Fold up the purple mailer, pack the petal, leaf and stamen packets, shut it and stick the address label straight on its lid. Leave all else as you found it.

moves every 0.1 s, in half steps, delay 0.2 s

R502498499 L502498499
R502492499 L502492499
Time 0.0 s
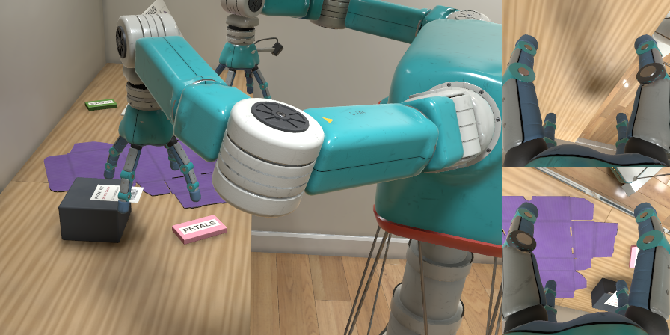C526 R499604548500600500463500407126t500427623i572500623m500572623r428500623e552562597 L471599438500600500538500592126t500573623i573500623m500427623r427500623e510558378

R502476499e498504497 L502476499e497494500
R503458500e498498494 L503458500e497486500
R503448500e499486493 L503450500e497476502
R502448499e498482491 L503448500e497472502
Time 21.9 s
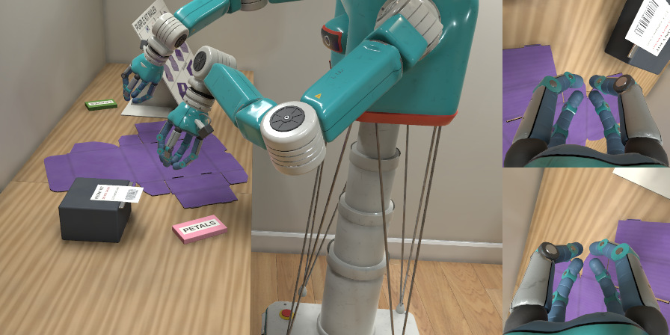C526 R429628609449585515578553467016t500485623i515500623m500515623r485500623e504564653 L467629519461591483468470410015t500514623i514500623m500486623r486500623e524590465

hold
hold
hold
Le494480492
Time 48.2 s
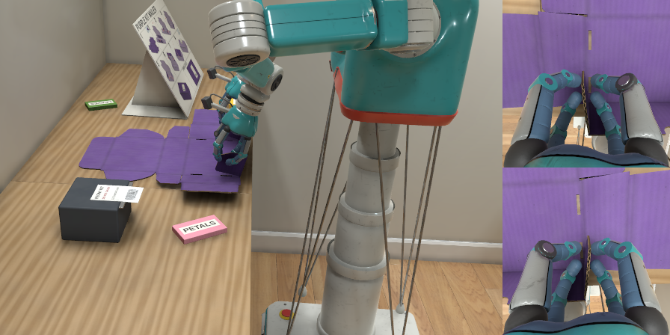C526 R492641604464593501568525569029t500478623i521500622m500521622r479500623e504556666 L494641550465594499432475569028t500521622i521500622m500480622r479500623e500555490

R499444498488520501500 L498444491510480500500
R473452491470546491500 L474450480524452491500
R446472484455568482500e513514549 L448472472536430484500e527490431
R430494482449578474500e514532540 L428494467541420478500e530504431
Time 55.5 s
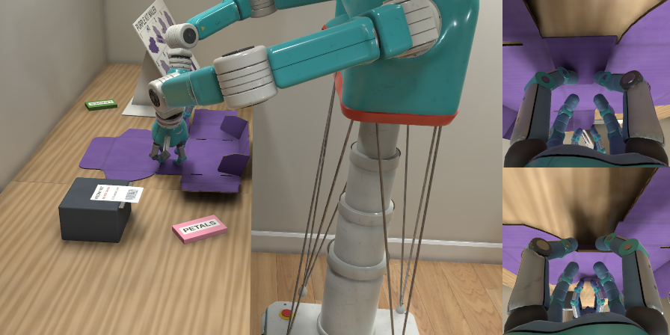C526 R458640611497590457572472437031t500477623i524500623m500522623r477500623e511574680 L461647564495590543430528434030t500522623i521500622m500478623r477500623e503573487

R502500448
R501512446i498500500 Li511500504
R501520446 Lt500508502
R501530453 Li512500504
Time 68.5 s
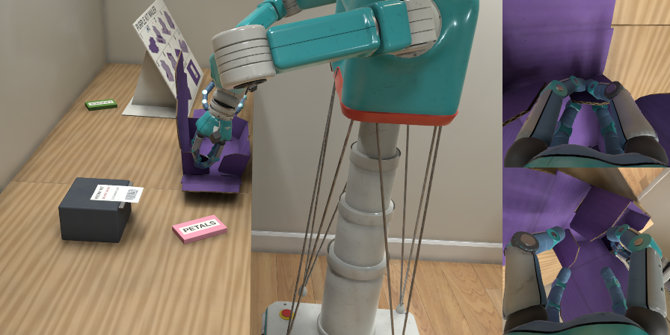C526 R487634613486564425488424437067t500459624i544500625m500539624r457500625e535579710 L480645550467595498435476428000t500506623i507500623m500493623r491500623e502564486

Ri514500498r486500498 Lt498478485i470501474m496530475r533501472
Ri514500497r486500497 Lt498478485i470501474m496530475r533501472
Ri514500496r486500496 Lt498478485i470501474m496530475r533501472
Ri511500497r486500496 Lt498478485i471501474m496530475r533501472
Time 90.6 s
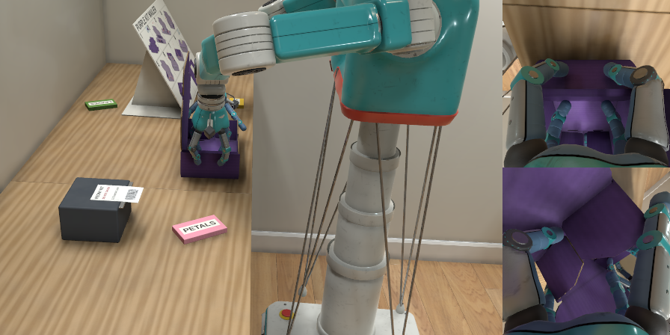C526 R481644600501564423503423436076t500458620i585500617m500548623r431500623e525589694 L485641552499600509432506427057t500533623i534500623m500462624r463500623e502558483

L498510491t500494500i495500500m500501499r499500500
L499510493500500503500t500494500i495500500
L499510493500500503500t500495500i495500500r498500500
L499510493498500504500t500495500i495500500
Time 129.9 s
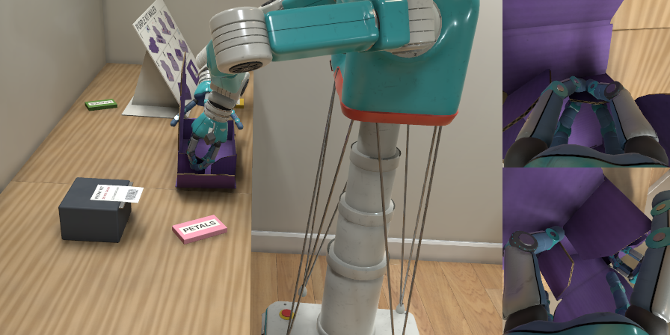C526 R479644599503564423501423436076t500459623i586500617m500548623r411500614e524589691 L478645548468595497433475430001t500506623i507500623m500492622r492500623e500558488

Ri501500498 Li470504474m501529476r526505481
Li470504474m501529476r526505481
Ri505500497r510500506 Li470504474m501529476r526505481
Ri505500497r512500507 Li470505474m501529476r526505481
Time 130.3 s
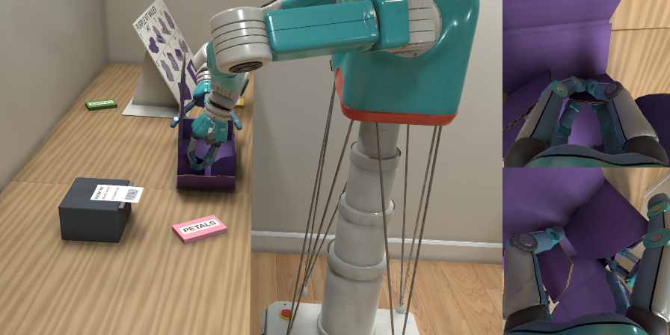C526 R479643599504564423503423436076t500459623i584500617m500548623r411500614e524590691 L478645548468595497433475430001t500506623i507500623m500492622r492500623e500558488

Rt500499500i502500499r513500507 Li470505474m501529476r526505481
Rr511500505 Li470505474m501529476r526505481
Ri497500502r510500504 Li470505474m501529476r526505482
Ri495500504r513500505 Li470505474m501529476r526505482
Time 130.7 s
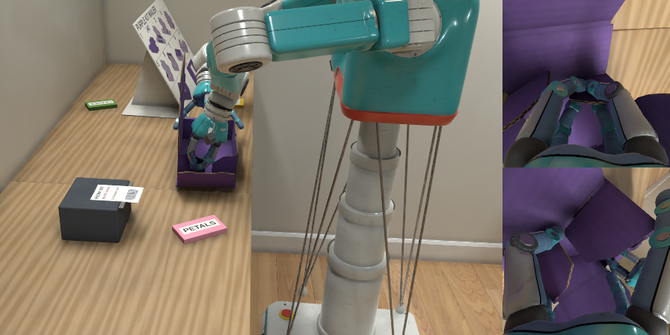C526 R479644599504564423503423436076t500459623i588500614m500548623r422500620e524590691 L478645548468595497433475430001t500506623i507500623m500492622r492500623e500558488

Rr514500505 Li470505474m501529476r526505482
Rt500501500i495500504r514500505 Li470505474m501529476r526505482
Li470505474m501529476r526505482
Li470505474m501528476r526505482
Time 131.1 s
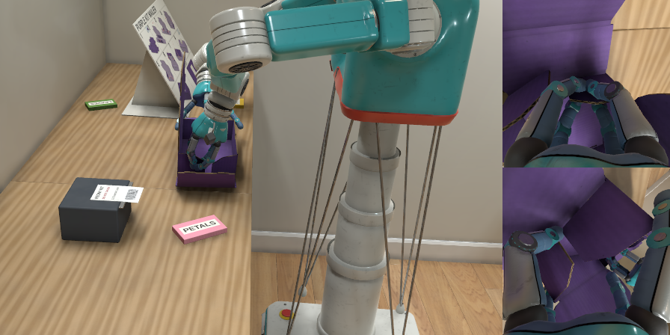C526 R478643599504564423503423436077t500458623i587500616m500548623r426500622e524590691 L478645548468595497433475430001t500506623i507500623m500492622r492500623e500558488

Li470505474m501528476r526506482
Li470505474m501528476r526506482
Li470505474m501528476r526506482
R500502497 Li470505474m501528476r526506482
R501510494 Li470505474m501528476r526506482
R501514494i500500499 Lt500475481i470505473m501528476r526506482
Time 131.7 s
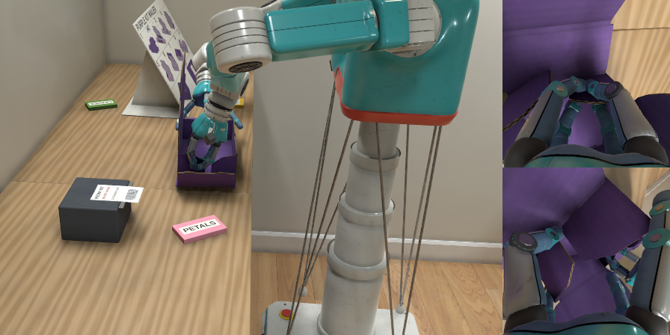C526 R478643599504564423502423436076t500458623i587500616m500548623r427500622e524590691 L478645548468595497433475430001t500506623i507500623m500492622r492500623e500558488

Rt500499500i504500496 Li470505473m501528476r525506482
Rt500496501 Li470505473m501528476r525506482
Rt500493502i503500497 Li470505474m501528476r525506482
Rt500491502i498500501 Li470505474m501528476r525506482
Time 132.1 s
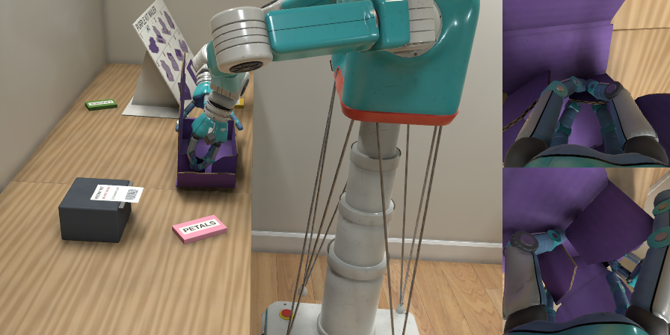C526 R478644599503564423502423436073t500462622i589500613m500548623r427500622e524590690 L478645548468595497433475430001t500506623i507500623m500492622r492500623e500558488

R501508494t500488502i493500504 Li470505474m501528476r525506482
Rt500486502i493500506 Li470505474m501528476r525506482
Lt500481486i476504481m501523483r520505487
Rt500497500i498500502 L506508501500502497500t500493496i491502495m500508495r507502496
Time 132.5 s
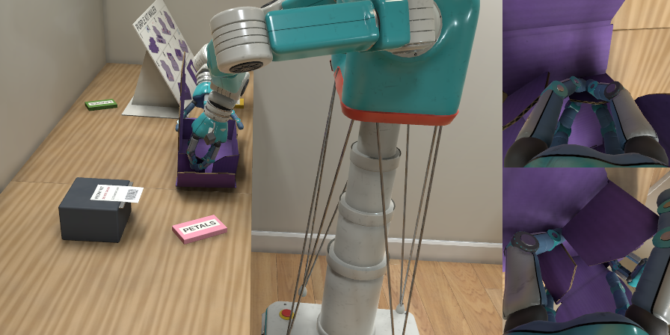C526 R478644599503564424502423436073t500461623i587500614m500548623r427500622e524590690 L478645548468595497433475430001t500506623i507500623m500492622r492500623e500558488

Rt500496499i497500502 L506508501503502498500t500501500i501500500m500499500r499500500
Rt500495499i497500502 L504506499505502496500t500502500i502500500m500498500r498500500
Rt500492500 L504504499505502496500t500503500i503500500m500497500r497500500
Rt500490501i497500501 L502502499506500498500t500503500i503500500m500496500r497500500
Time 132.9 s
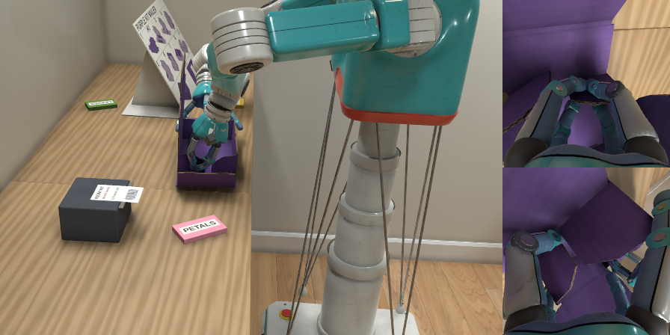C526 R478644599504564423502423436073t500462622i587500615m500548623r427500622e524590690 L478646548468595499433477430005t500508624i509500623m500490623r490500623e501558487

Rt500488502i498500501 L502500499507500499500t500513499i512500499m500487500r488500499
Rt500486503i498500501 L502498499507500499500t500523498i523500499m500477500r481500500
L500496497506500501500t500523499i534500497m500473500r475500500
L500496497506500501500t500525500i537500497m500472501r473500501
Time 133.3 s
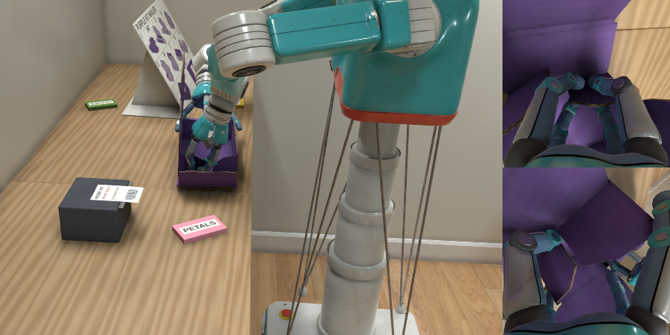C526 R478644599504564423503423436074t500461622i587500615m500548623r427500622e524590690 L479646548469595504432481429028t500521623i519500622m500479623r480500623e502558484

Rt500497500i499500501 L500496497506500501500t500525501i528500500m500473501r472500500
Rt500496500 L500496497506500501500i515500501m500483500r481500499
Rt500494500i498500502 L500496497507500499500i505500502r489500499
Rt500491500i496500503 L500496497507500499500
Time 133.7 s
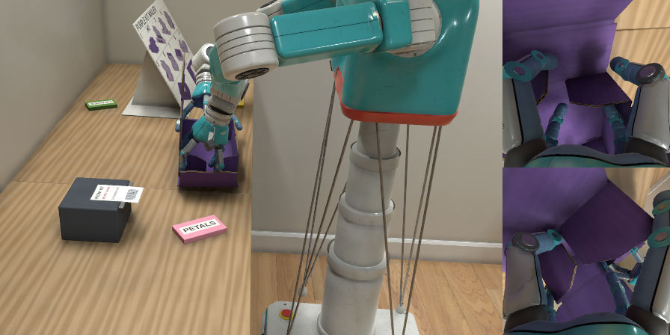C526 R478644599504564424503423436072t500462622i587500615m500548623r428500623e524590690 L479645547468595508432483428089t500551624i554500622m500448624r450500624e503559481

Rt500489501i494500504 L498494497506500501500r497500500
Rt500486501 L498494497506500501500r497500500
L500496497506498501500r497500500
L500496497506498501500r497500500
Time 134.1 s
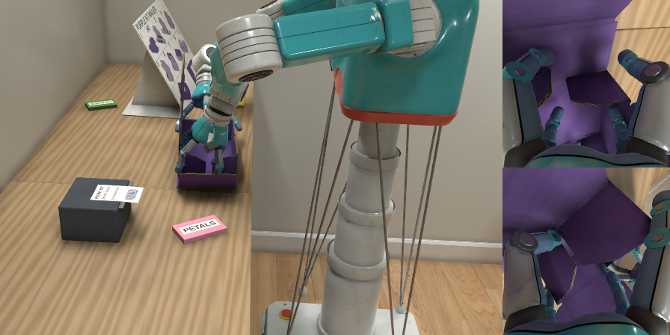C526 R478644598504564423502423436073t500462622i586500617m500548623r428500623e524590690 L479645547468594512432487428095t500554624i555500623m500445623r447500623e504558479

L500496497506500501500r497500500e504496492
L499496496507500499500e504492492
Le504496492
L498496497506500501500r497500499
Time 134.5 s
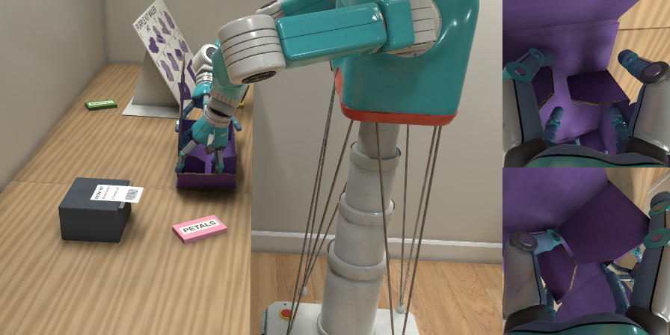C526 R478644598504564423502423436073t500461622i585500617m500548623r428500623e524590690 L479644547468593517432490427095t500554624i554500623m500445623r446500624e505558476

L499496498506500501500
L500494497507498499500
L500494497507498499500
L499496496506500501500
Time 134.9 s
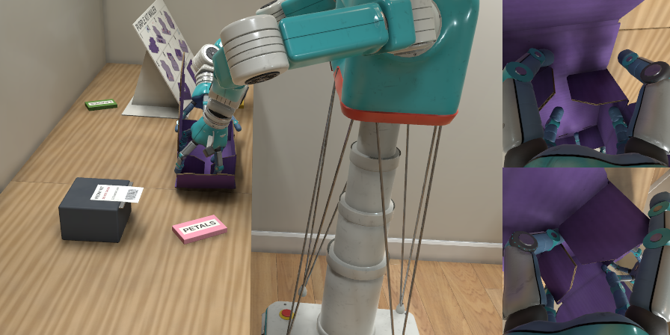C526 R478644598503564423502423436073t500461622i585500617m500548623r428500623e524590690 L479644546468593520433493426095t500554624i554500623m500445623r446500623e507558474

L500496497506500501500
L500496497506500501500
L499494498506498501500r497500500
L499480498504498499500
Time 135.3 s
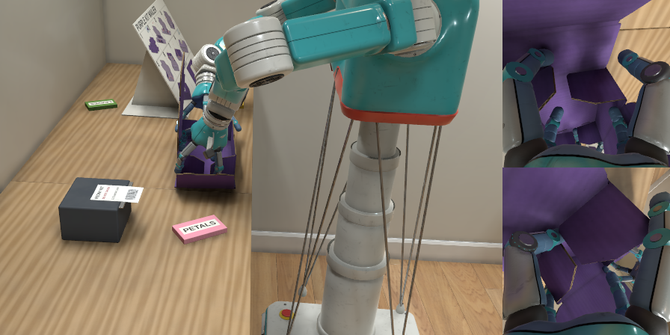C526 R478644598503564423502423436073t500461622i585500617m500548623r428500623e524590690 L479643546468592524433496426095t500554624i554500623m500445623r446500623e508558472

L499466498502500499500
L500456500
L500452500e502466496
L498456501e500466500
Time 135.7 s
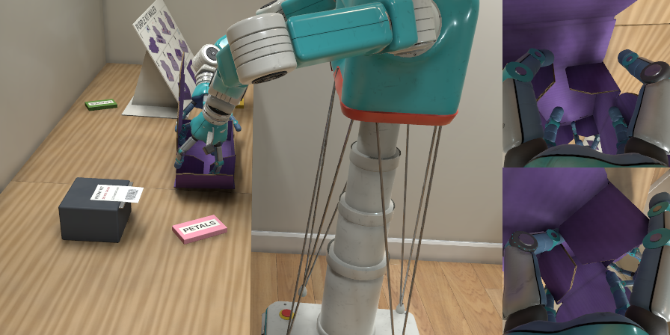C526 R478644598503564423502423436073t500461622i584500617m500548623r428500623e524590690 L479637546468591526433498426095t500554624i554500623m500445623r446500623e509554470

L500464497498500497500
L508474484485498487500
L518480468469498473500
L527488451455498459500r499500500
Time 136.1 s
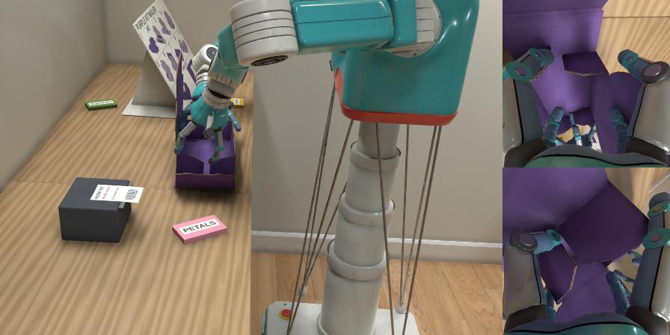C526 R478644598503564423502423436073t500461622i584500617m500548623r428500623e524590690 L479630544472594521433497426095t500554624i554500623m500445623r444500623e509547470

L533496438449498454500r501500500
L526512442465498469500r502500500
L513526455487498487500
L505520473r502500500
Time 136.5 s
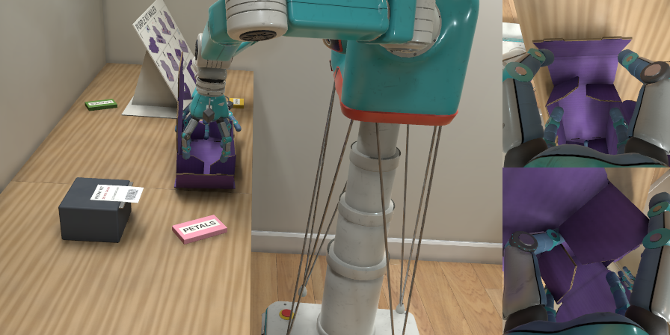C526 R478644598503564423502423437073t500461622i584500617m500548623r428500623e524590690 L485630532499600491432492427095t500554624i555500623m500445623r444500623e506541477

hold
hold
hold
hold
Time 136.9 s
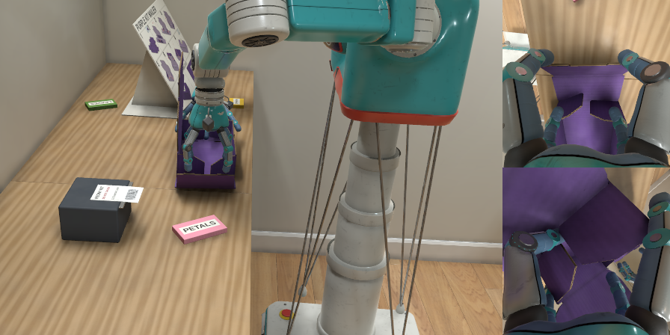C526 R478644598503564423502423436073t500461622i584500617m500548623r428500623e524590690 L486632528500599490433493426095t500554624i555500623m500445623r446500623e506543475

hold
L501498502
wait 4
Le504520489
Le506540482
Re504504499 L502498499e510546480
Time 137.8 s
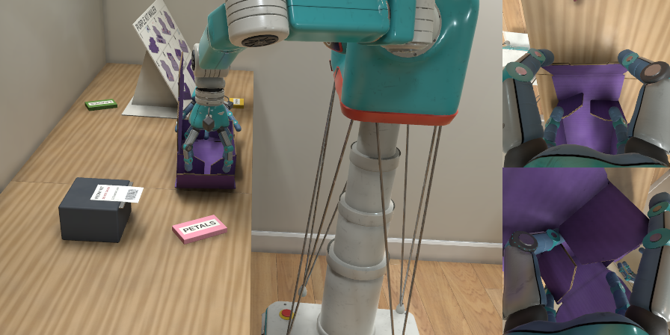C526 R478644598503564423502423436073t500461622i584500617m500548623r428500623e524591690 L486633529500599490433493427095t500554624i555500623m500445623r446500623e507544474

Le511544481
hold
hold
hold
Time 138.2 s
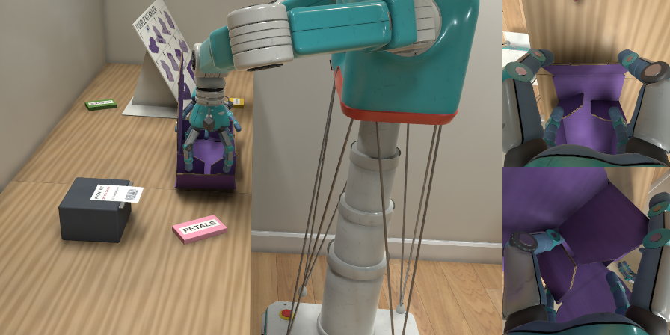C526 R478644598504564423502423436073t500461622i584500617m500548623r428500623e524590690 L486632528500599490433493426095t500554624i555500623m500445623r446500623e508552471

hold
L503520500500498500500
L504540505500496500500
L503540520
L498528540500498500500
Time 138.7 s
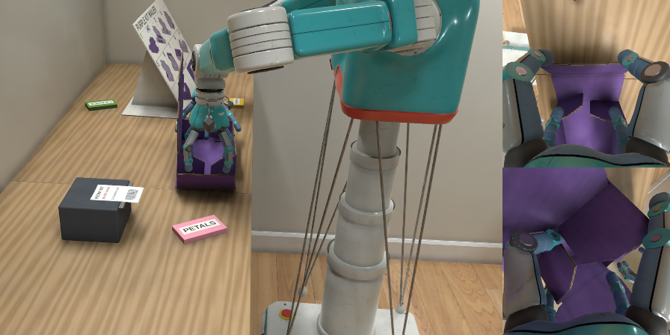C526 R478644598503564423502423436073t500461622i584500617m500548623r428500623e524590690 L486636529500599490433493426095t500554624i555500623m500445623r446500623e508555472

L497516551500498500500
L498506555
L498498555
L497496551m500499500
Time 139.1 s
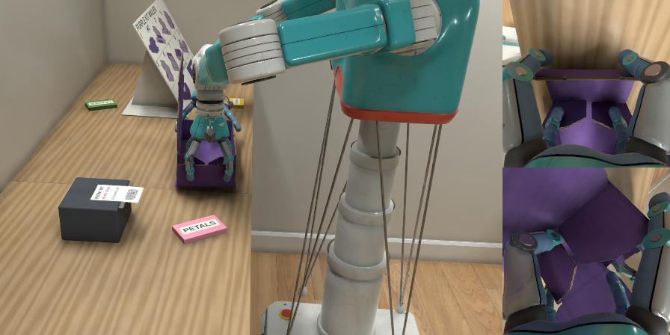C526 R478644598504564423502423436073t500461622i584500618m500548623r428500623e524590690 L486642537501599489435493425095t500554623i555500623m500446623r447500623e504560480

L497498548i499500500r498500500
L498498540
L502498509
L503498472i496500501
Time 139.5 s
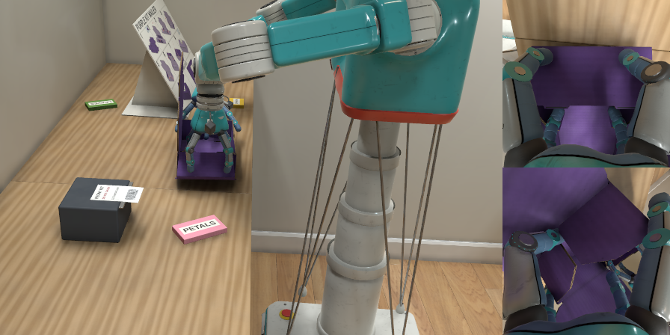C526 R478644598504564423502423436073t500461622i584500618m500548623r428500623e524590690 L485642547501599489434492425095t500555623i557500623m500447623r446500623e501562489

L506496437t500498500i495500501m500498500
L507492421507500499500t500498499m500498499
L506482424530500502500i498500500e556476390
L505474435549500505500t500501500i501500500m500500499r501500500e579474374
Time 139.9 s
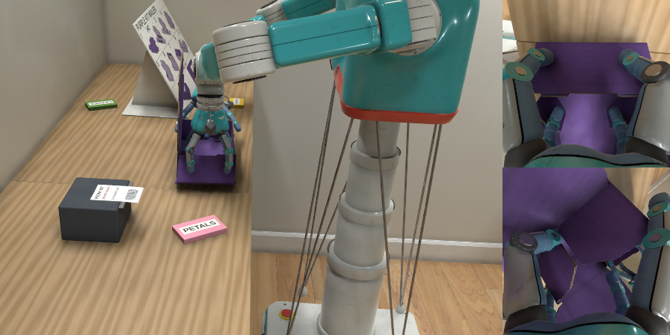C526 R478644598504564423502423436073t500461622i584500618m500548623r428500623e524590690 L486641539501600490435493425095t500554623i554500623m500446623r445500623e505560478

L504472453549500505500m500501500
L502476473538500503500
L501486489521500501500
hold
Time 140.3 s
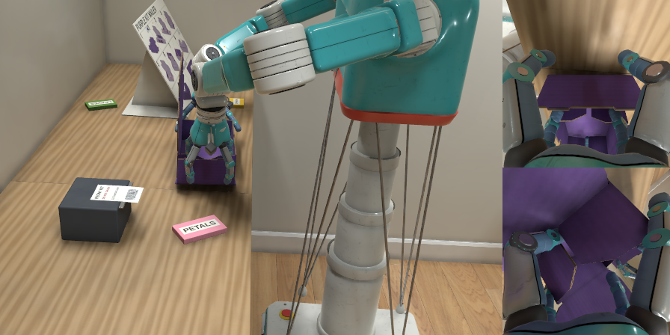C526 R478644598503564423502423436074t500461622i584500618m500548623r428500623e524590690 L487636528498598522434515426096t500554623i554500624m500445623r446500623e520556457

hold
hold
L498514520475500497500
L497528538453500496500
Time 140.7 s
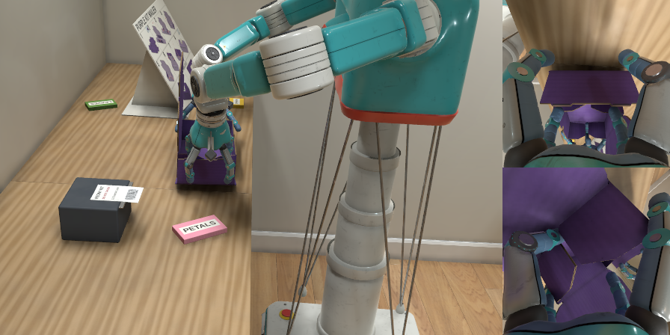C526 R478644598504564423502423436073t500461622i584500618m500548623r428500623e524590690 L487635528498596527434519427095t500555623i554500624m500446623r446500623e522556455

L496536547463500498500
L498542540484500500500
L501542527496500501500
L499534524
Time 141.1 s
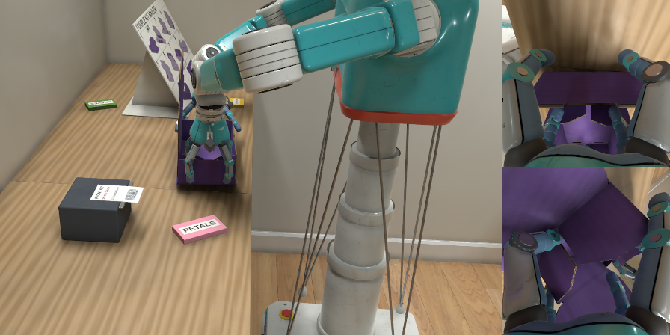C526 R478644598504563423502423437073t500461622i584500618m500548623r428500623e524590690 L486642535500600504434503425095t500555623i554500624m500446623r446500623e509562471

L499506524497500500500
L500480526493500501500
L498466530492500499500r499500500
L499462531494500499500m500498500
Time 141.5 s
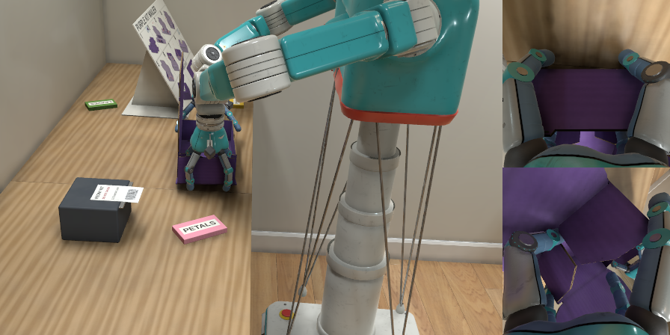C526 R478644598504564423502423436074t500461622i584500618m500548623r428500623e524590690 L486647539500600502435501424094t500555623i554500624m500447623r447500623e506564477

L498462530508500501500t500499500m500497500e493480508
L499462528522500503500r498500500
L500466526532500502500i499500499
L498468527537500502500t500499500
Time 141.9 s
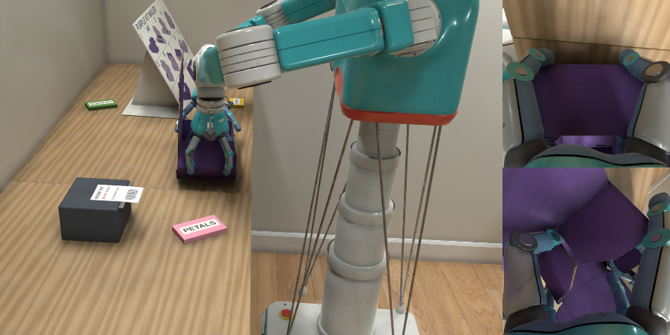C526 R478644598504564423503423436073t500461622i584500618m500548623r428500623e524590690 L485640546499600503435502424095t500555623i555500623m500446623r447500623e505561478

L498472527532500502500t500498500m500499500
L497476528525500503500m500501500r501500500
L499486518513500500500m500501500
L501494507504500499500i498500501
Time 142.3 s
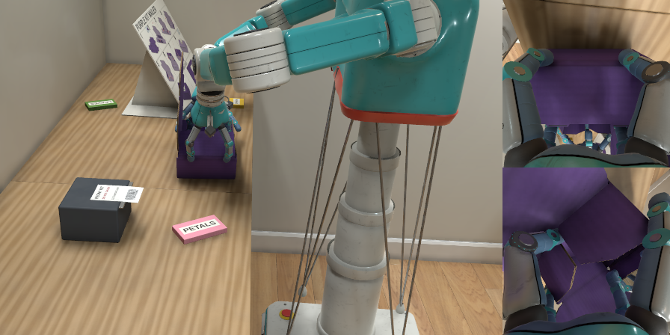C526 R478644598504564423502423436073t500461622i584500618m500548623r428500623e524590690 L485633552498596527434519427096t500555623i555500622m500445623r445500623e509562472

hold
L501498502
hold
L502496499t500499500i499500500m500504500r504500500
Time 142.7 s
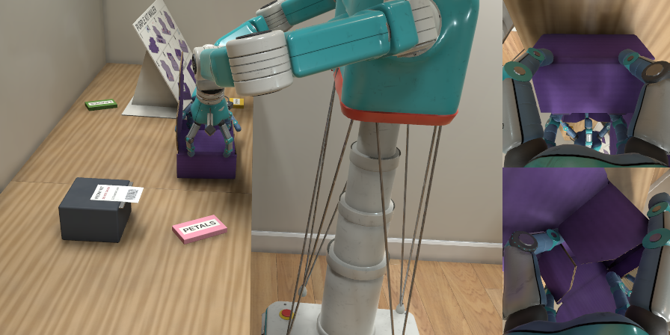C526 R478644598504564423502423436073t500461622i584500618m500548623r428500623e524590690 L485632554498595531434522428096t500555623i555500623m500446623r446500623e509562472

L501486489504500502500m500512500r512500500
L501476476508500501500m500512500
L502472468510500500500t500501500m500512500r512500500
L504470466508500501500t500495500i492500500m500505499r505500499
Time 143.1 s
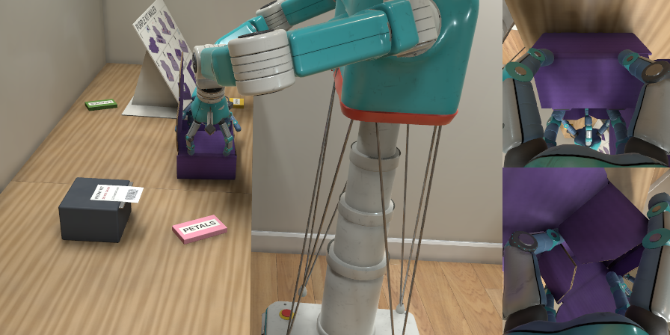C526 R478644598504564423502423436074t500461622i584500618m500548623r428500623e524590690 L485630551497594534434524428086t500554623i555500623m500454623r454500623e511560468

L505472458t500483499i476500498m500518496r518500496
L503476449t500472496i462500492m500530490r530500490
L504480443t500472494i462500489m500533488r533500487
L504482441t500501501i502500502m500491503r491500503
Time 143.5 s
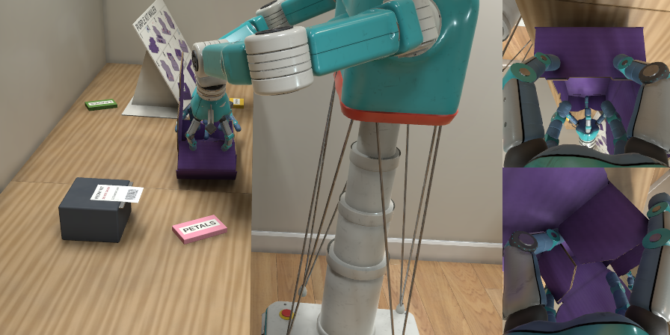C526 R478644598504564423503423436074t500461622i584500618m500548623r428500623e524590690 L486624542497593537434526429052t500538622i534500621m500472620r473500620e518556459

L506486439499500498500t500508503
L506492439497500500500
L506498439497500500500
L505502438497500500500m500496501
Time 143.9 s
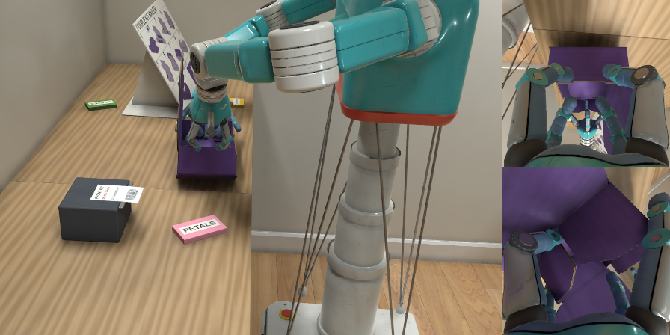C526 R478644598504564423502423436074t500461622i584500618m500548623r428500623e524590690 L487621529497593537434526429055t500536623i533500623m500467622r467500622e526552451

L505508438497500500500e534484478
L504512443496500498500
L503508465
hold
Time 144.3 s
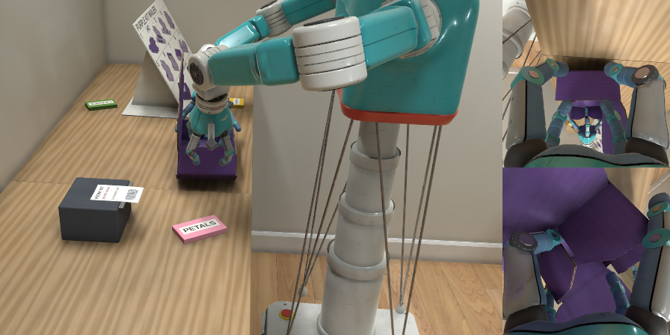C526 R478644598504564423503423436074t500461622i584500618m500548623r428500623e524590690 L487623516497594535434525429059t500536623i536500623m500463623r464500623e533549446

hold
hold
L499522511521500501500
L494548522544502504500
